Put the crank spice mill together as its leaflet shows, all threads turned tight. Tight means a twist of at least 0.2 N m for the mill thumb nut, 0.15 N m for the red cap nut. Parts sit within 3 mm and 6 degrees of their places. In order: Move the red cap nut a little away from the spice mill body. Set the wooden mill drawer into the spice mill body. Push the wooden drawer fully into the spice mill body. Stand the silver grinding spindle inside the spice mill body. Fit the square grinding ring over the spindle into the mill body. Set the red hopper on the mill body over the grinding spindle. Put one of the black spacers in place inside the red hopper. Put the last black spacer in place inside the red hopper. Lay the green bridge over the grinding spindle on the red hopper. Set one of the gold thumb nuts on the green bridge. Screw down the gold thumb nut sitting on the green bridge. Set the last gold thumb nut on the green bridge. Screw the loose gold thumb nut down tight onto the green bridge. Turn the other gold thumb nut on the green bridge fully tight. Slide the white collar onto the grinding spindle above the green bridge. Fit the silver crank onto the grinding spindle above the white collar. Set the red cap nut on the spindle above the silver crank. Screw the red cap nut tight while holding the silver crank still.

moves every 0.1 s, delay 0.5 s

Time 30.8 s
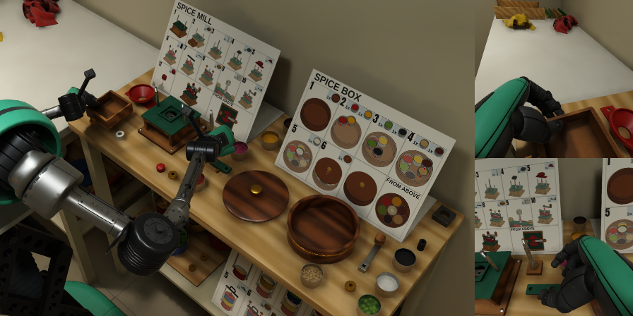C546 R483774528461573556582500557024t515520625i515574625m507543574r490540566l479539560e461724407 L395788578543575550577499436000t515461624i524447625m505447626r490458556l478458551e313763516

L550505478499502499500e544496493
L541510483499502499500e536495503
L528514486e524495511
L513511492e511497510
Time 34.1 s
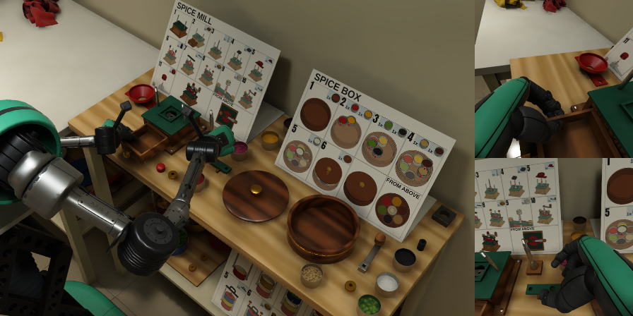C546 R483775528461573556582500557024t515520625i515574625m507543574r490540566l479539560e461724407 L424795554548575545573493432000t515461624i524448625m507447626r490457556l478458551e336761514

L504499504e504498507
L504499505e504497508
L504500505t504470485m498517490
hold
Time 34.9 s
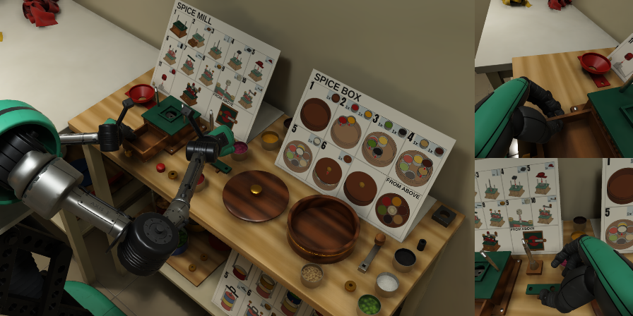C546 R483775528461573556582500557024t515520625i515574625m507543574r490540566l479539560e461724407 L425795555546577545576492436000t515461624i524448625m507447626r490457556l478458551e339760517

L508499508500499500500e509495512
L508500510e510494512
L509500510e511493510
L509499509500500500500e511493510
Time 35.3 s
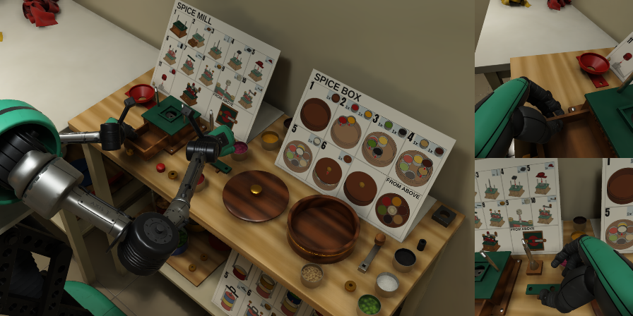C546 R483775528461573556582500557024t515520625i515574625m507543574r490540566l479539560e461724407 L426795556546577545576492436000t515461624i524447625m505447626r490457556l478458551e339759517

L508498508e510493509
L506499506e508495508
L503499504500500500500
hold
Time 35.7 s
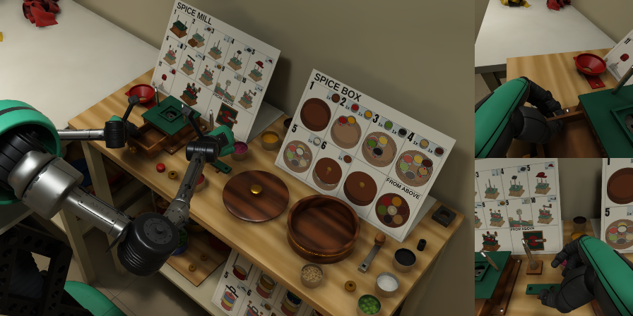C546 R483775528461573556582500557024t515520625i515574625m507543574r490540566l479539560e461725407 L428795559545577545577492436000t515461624i524448625m505447626r490457556l478458551e342758521

L500499500
hold
hold
Lt501484494i498507497m500509495
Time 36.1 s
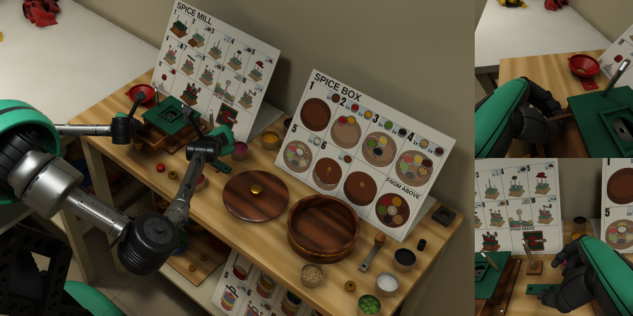C546 R483774528461573556582500557024t515520625i515574625m507543574r490540566l479539560e461724407 L432795562545577546577493437000t515461624i524447625m505447626r490457556l478458551e346755525

Lt499500500i500501500m500501500
Lt500501500i500499500m500499500
Lt500501500i500498500m500498500
Lt500501500i500497500m500498500
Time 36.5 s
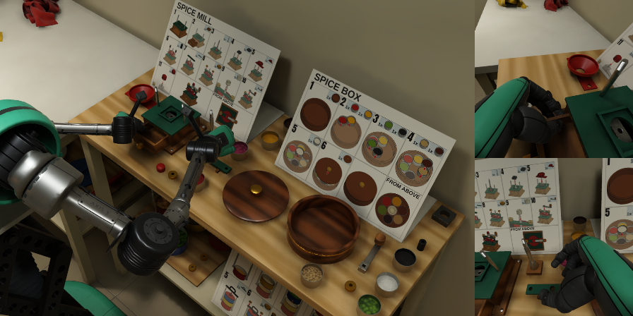C546 R483775528461573556582500557024t515520625i515574625m507543574r490540566l479539560e461724407 L432795562545577546577493437000t515461624i524447625m505447626r490457556l478458551e347755525

Lt500501500i500497500m500497500
Lt501507499i500491500m500491499r500501504l501502502
Lt501509499i500490500m500490499l500501502
Lt501507500m501492500r500502507l500501504
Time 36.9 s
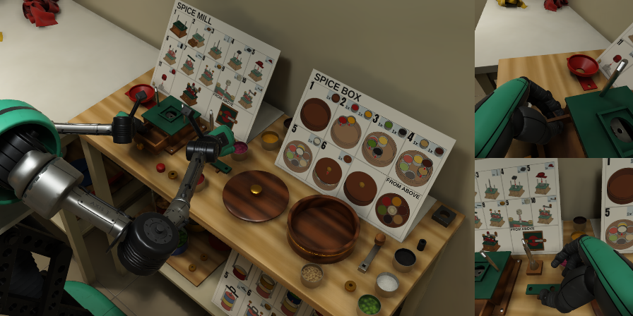C546 R483775528461573556582500557024t515520625i515574625m507543574r490540566l479539560e461724407 L432795562545577546577493437003t514464625i524446625m505445626r490457556l478458551e346755525

Lr500500504l500501503
Lm501499500r500499503l501502505
Lr500500502
Ll501501503
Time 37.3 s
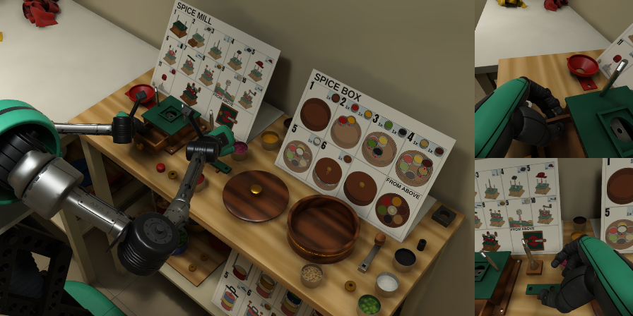C546 R483775528461573556582500557024t515520625i515574625m507543574r490540566l479539560e461724407 L432795562545577546577493437017t515470624i524438625m505437625r490458559l478459552e346755525

hold
Lr500501501l500500501
hold
Lr500501501
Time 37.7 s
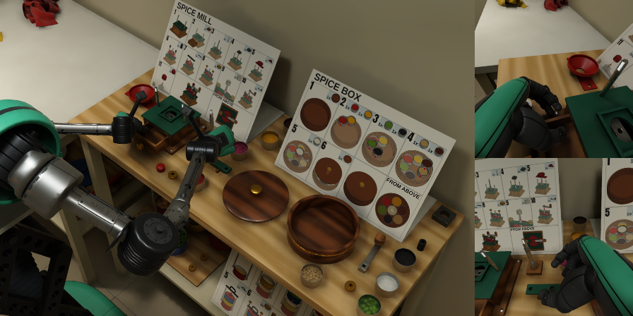C546 R483775528461573556582500557024t515520625i515574625m507543574r490540566l479539560e461724407 L432795562545577546577493437024t515473625i524434625m506434625r490458563l478461557e346755525

L499499500
L497493497502501501500
L494486493504501502500
L492481491506502502500
L492482490506502502500t500502500i500497501m500497500
L496489487t500507500i500493501m500493500
L500496482i500493500
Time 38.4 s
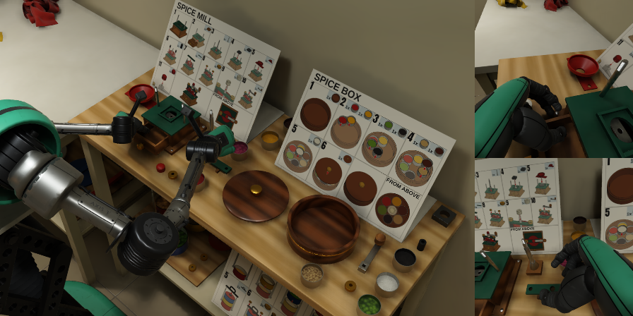C546 R483775528461573556582500557024t515520625i515574625m507543574r490540566l479539560e461724407 L432795562545577546577493437024t515473625i524434625m506434625r490460566l478461559e346755525

L502499474
L502500469e506500493
L502504470e507498499
L502509476e508496502
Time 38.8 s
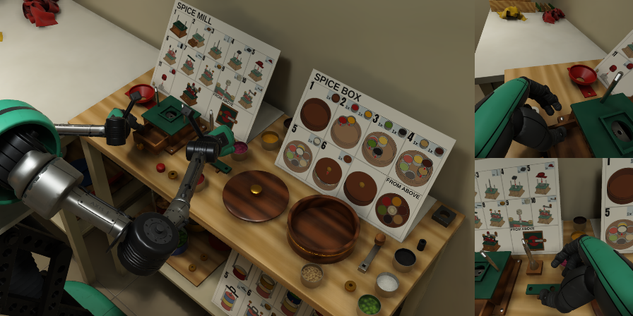C546 R483774528461573556582500557024t515520625i515574625m507543574r490540566l479539560e461724407 L429788559544574550575500434027t515474625i524432625m506432625r490460566l478461559e344756525

L502514485e506496503
L502517495e505495505
L503515503e505495507
L506509508e507494508
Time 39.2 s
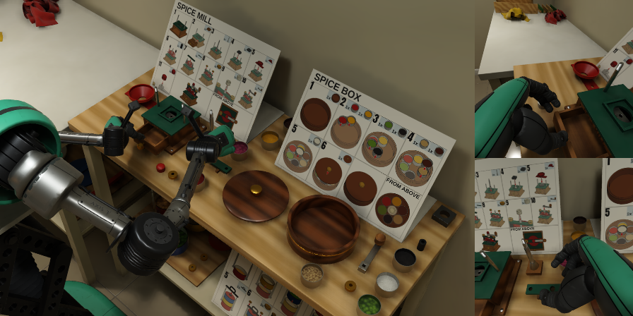C546 R483775528461573556582500557024t515520625i515574625m507543574r490540566l479539560e461724407 L429788548544574550575500434038t515480625i524427625m506427625r490460566l478461559e345756522

L510503511e510492510
L512501513e512490512
L513500515e513488513
L513500516e513487512
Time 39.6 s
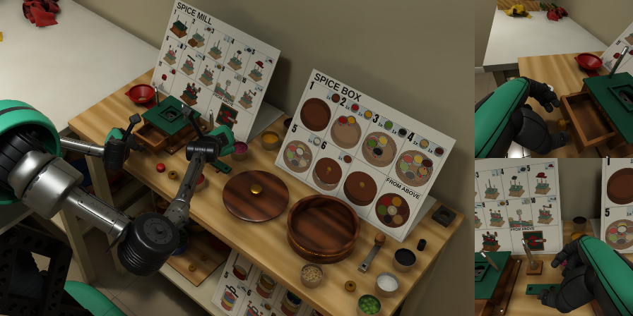C546 R483774528461573556582500557024t515520625i515574625m507543574r490540566l479539560e461724407 L430794543544574551575500434038t515480625i524427625m506427625r490460566l478461559e349754524

L513499515e513486511
L512499514e512486510
L510499512e510488508
L508500509e508491506
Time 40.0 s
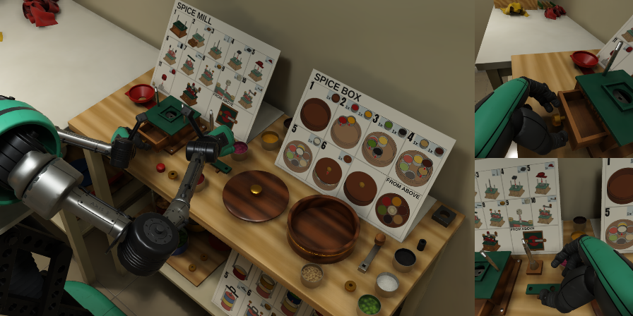C546 R483775528461573556582500557024t515520625i515574625m507543574r490540566l479539560e461725407 L435795548544574551575500434038t515480625i524427625m506427625r490460566l478461559e353750528

L506500507i500500501e506493504
L507500508e505494504
Le503495503
L503501503i501500500
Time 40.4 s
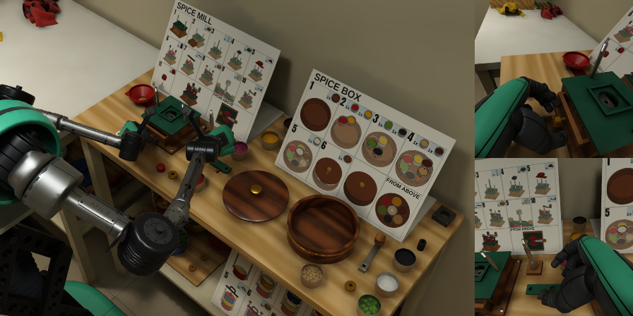C546 R483774528461573556582500557024t515520625i515574625m507543574r490540566l479539560e461724407 L439795553544574551575500434038t515480625i524427625m506427625r490460566l478461559e357746531

hold
Li502499500
hold
Rt500499500i500502501 Li502498500
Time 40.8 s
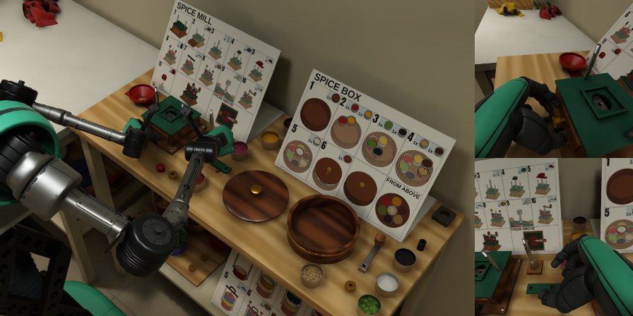C546 R483774528461573556582500557024t515520625i515574625m507543574r490540566l479539560e461724406 L441795555543574551576500435038t515480625i523428626m506427625r490460566l478461559e360743532

Rt500493501i501508501m499498509
Rt500483502i503517502m498511532
Rt500474499i507526499m499540547 Li503498501
Ri506523497m501561538
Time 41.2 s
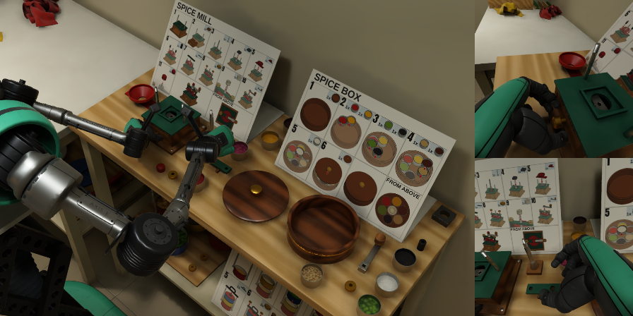C546 R483774528461573556582500557024t515520625i515574625m507543574r490540566l479539560e461724407 L441795555543575551576500435038t515480625i523427625m506427625r490460566l478461559e361743533

Rt500485497i505513497m502551517
Rm501523503 L502500503
Rm500509499
Ri501501500
Rm500503499
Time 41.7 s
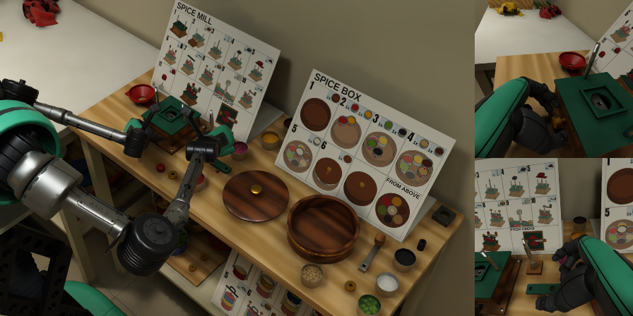C546 R483774528461573556582500557068t515499625i520597626m504566618r490540566l479539560e461724407 L441795555543575550576500435038t515480625i523427625m506427625r490460566l478461559e361743533

L499499499
L493497492i502497500
L486492486500503500500
L479484482500507500500i499500500e471515509
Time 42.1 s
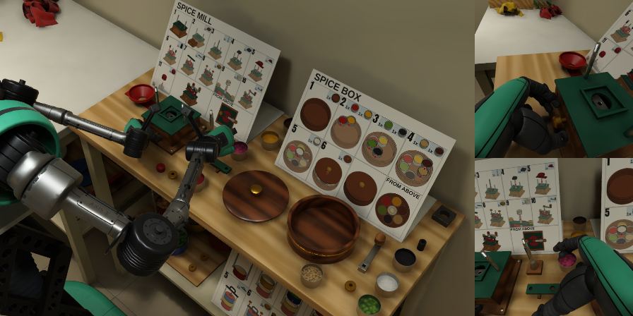C546 R483774528461573556582500557096t515488623i523605624m506605626r490540566l479539560e461724407 L441795555543575550576500435038t515480625i524427626m506427625r490460566l478461559e361743533

L480479487498510502500i498502500e469515508
L487479496494511506500e477508509
L495482505491511510500
L498487509489510513500
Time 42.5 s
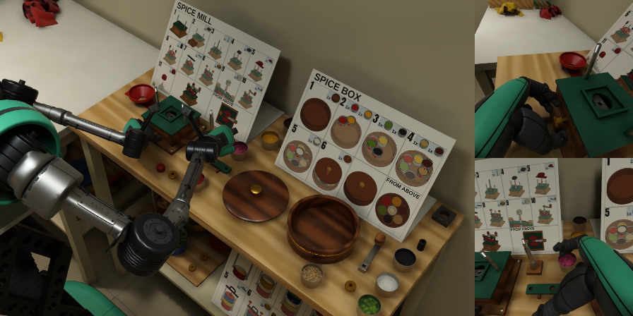C546 R484775528461573556582500557096t515488623i524606624m506607625r490540566l479539560e461724407 L439794554544575550575500434039t515480625i526425626m506427625r490460566l478461559e358744534

R501499503499499499500t500505501i500495501m500494500 L498490511489510515500
R501497509496498496500t500511501i500489501m500488500 L497491512490510515500
R500494516492497493500t500512501i500488501m500487500 L496491513491510515500
R499492521489495490500t500513500i500488500m500488500 L495492513491510515500
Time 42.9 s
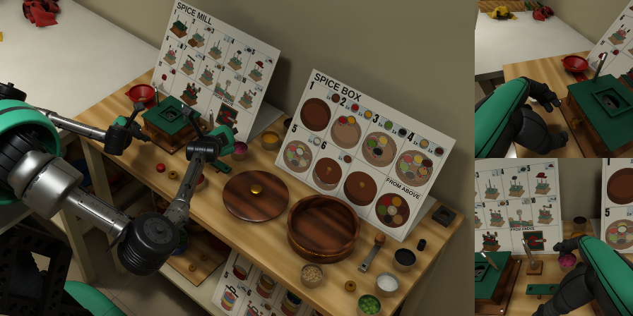C546 R483774528461573556582500557096t515488623i524606624m506607625r490540566l479539560e461724407 L433787549546579540566500425039t515480625i524426626m506427625r490460566l478461559e349748538

R499491525488494489500t500512500i500489500m500488500 L495493515491510515500
R499490526487494488500t500512500i500489500m500488500 L494494516492511515500
R499491526487495488500t500513500i500489500m500488500 L494494517493512515500
R499490525487495488500t500511500i500488500m500488500 L492495518494513514500e499486517
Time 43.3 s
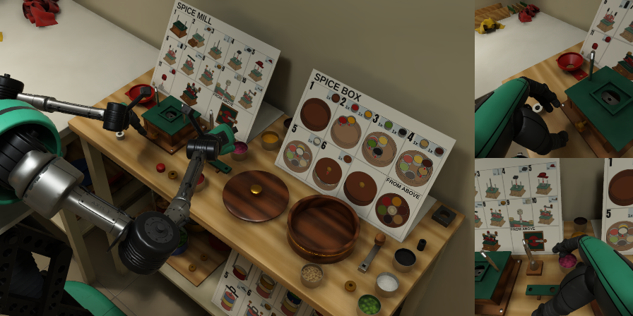C546 R484774530463576553581499559086t515496624i524597626m506598625r490540566l479539560e462725410 L432783553533592522554500416039t515480625i524427626m506427625r490460566l478461559e348744544

R499491525487494488500t500510500i500488500m500488500 L491495521495515513500
R498491525487494488500t500508500i500494500m500495500 L489495523496516511500
R498491526487494488500t500502500i500495500m500496500 L487495525498518508500
R498492526487495487500t500503500 L485495526499519503500
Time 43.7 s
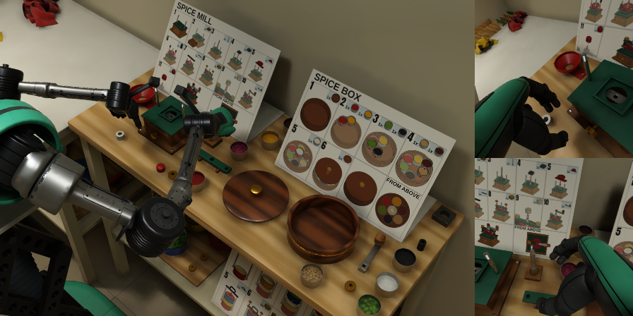C546 R484772538470587538577498564060t515509624i524585626m506584625r490540566l479539560e463727420 L429781557518598509543500410039t515480625i524427626m506427625r490460566l478461559e349741547

R498492524488495488500t500502499i500497499m500497499r500500499 L484496527500519497500
R498493519490496490500t500501500i500499500m500499500r499500500 L484496525500517492500
R499495513493497494500t500502500i500499500m500499500r500500499 L485497523500516488500
Rt500506499i499497500m500498500r500500498l500500499 L486497520500514485500
